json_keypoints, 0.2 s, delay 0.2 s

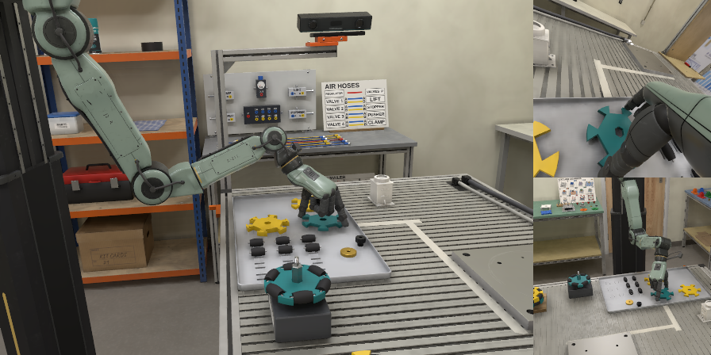R 663 182 27, 8 12 -99, 89 -45 2, 83, tips 19 -15 147, 20 123 149, 8 53 77, -14 50 69. Base. Camera 687 -980 517, -15 94 -30, 99 14 -4
{"arm": {"points": [653.0, 167.6, 145.8, 616.9, 204.8, 25.9, 709.1, 158.6, 28.2], "thumb": [19.4, -14.6, 146.9], "index": [19.6, 122.6, 149.2], "middle": [8.4, 52.7, 77.1], "ring": [-13.7, 49.6, 69.5]}, "base": [0.0, 0.0, 0.000]}

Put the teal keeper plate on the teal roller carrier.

{"arm": {"points": [650.6, 140.0, 214.9, 622.0, 174.4, 95.1, 699.8, 133.1, 97.1], "thumb": [19.3, -0.1, 150.4], "index": [19.6, 112.2, 152.0], "middle": [8.3, 53.7, 75.9], "ring": [-13.7, 52.3, 67.1]}}
